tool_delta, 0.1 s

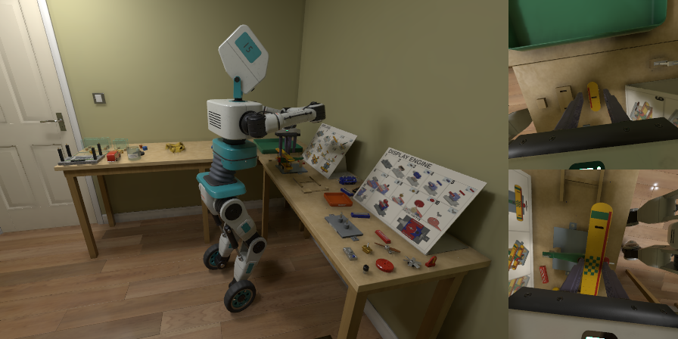R 204 447 1442, 0 100 0, -97 0 -22, 43. L 276 504 1679, 0 100 0, 98 0 22, 50. Base. Camera 563, 1 36 93, 100 -2 0

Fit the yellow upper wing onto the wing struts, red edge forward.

R499500503500500500491
